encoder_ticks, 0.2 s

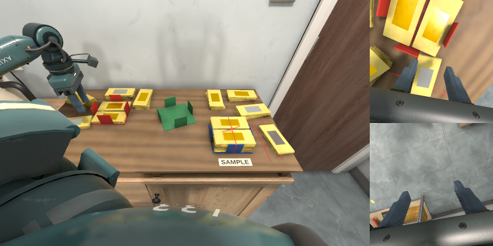R joints 118 100 -87 131 -73 115 -85, 252 -399 1039, 1 0 -100, 87 50 1, 76. L joints 95 112 -87 105 -89 98 -50, 243 580 950, 0 -1 -100, -68 -73 1, 47. Torso joints 351. Base. Head 35 45. Camera 96 47 1281, 58 41 -71, 57 -82 0
3391,3184,1058,3540,1220,3360,1081,76,3133,3327,1053,3241,1031,3160,1474,47,351,0,0,2048,2446,2560

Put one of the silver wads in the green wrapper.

3391,3184,1058,3540,1220,3360,1081,76,3122,3352,1039,3226,1021,3140,1430,76,351,0,0,2048,2446,2560
